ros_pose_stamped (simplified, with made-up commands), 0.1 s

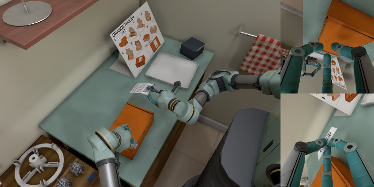R 583 -136 157, 92 -33 -24, -25 -1 -97, 0, tips 0 -9 146, 6 3 146, -6 3 146. L 538 131 148, 1 -57 -82, 58 67 -45, 20, tips 0 18 147, 15 -9 147, -16 -9 147. Base. Camera 277 467 933, 33 -55 -76, -86 -51 -1
right_pose: {position: {x: 0.5830, y: -0.1357, z: 0.1565}, orientation: {x: -0.483, y: 0.620, z: -0.521, w: 0.332}}
right_gripper: {position: 0.0000}
right_thumb: {thumb_x: 0.0000, thumb_y: -0.0087, thumb_z: 0.1459}
right_index: {index_x: 0.0057, index_y: 0.0035, index_z: 0.1458}
right_middle: {middle_x: -0.0056, middle_y: 0.0030, middle_z: 0.1456}
left_pose: {position: {x: 0.5378, y: 0.1310, z: 0.1479}, orientation: {x: 0.290, y: 0.909, z: -0.281, w: 0.098}}
left_gripper: {position: 0.0200}
left_thumb: {thumb_x: 0.0000, thumb_y: 0.0181, thumb_z: 0.1467}
left_index: {index_x: 0.0154, index_y: -0.0090, index_z: 0.1467}
left_middle: {middle_x: -0.0155, middle_y: -0.0090, middle_z: 0.1467}
base: {forward: 0.0000, left: 0.0000, turn_left: 0.000}

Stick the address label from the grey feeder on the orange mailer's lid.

right_pose: {position: {x: 0.5766, y: -0.0582, z: 0.1549}, orientation: {x: -0.496, y: 0.613, z: -0.513, w: 0.340}}
right_thumb: {thumb_x: 0.0000, thumb_y: 0.0014, thumb_z: 0.1406}
right_index: {index_x: -0.0071, index_y: -0.0039, index_z: 0.1373}
right_middle: {middle_x: 0.0065, middle_y: -0.0037, middle_z: 0.1377}
left_pose: {position: {x: 0.5773, y: 0.1172, z: 0.1447}, orientation: {x: 0.380, y: 0.888, z: -0.224, w: 0.127}}
left_gripper: {position: 0.0203}
left_thumb: {thumb_x: 0.0000, thumb_y: 0.0179, thumb_z: 0.1470}
left_index: {index_x: 0.0157, index_y: -0.0093, index_z: 0.1468}
left_middle: {middle_x: -0.0161, middle_y: -0.0091, middle_z: 0.1470}
base: {forward: 0.0001, left: -0.0001, turn_left: 0.000}
